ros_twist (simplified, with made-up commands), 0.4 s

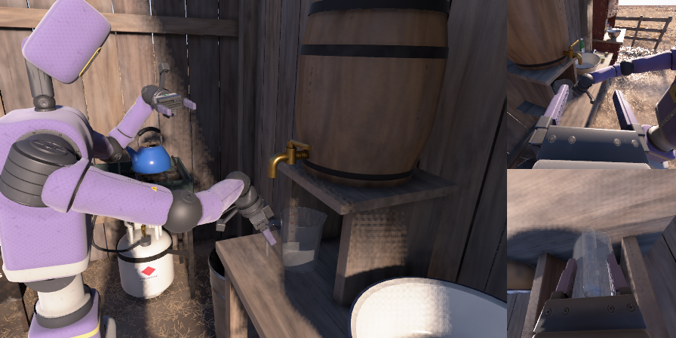R 515 -39 97, 49 -9 -87, 17 99 -1, 46. L 332 190 409, 33 -94 -10, -94 -31 -12, 68. Camera 173 -754 566, 36 87 -33, 93 -37 2

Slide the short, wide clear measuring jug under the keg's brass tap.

right_twist: {linear: {x: 0.003, y: -0.002, z: -0.001}, angular: {x: 0.00, y: -0.01, z: 0.02}}
right_gripper: {position: 0.043}
left_twist: {linear: {x: 0.000, y: 0.000, z: 0.000}, angular: {x: 0.00, y: 0.00, z: 0.00}}
left_gripper: {position: 0.068}
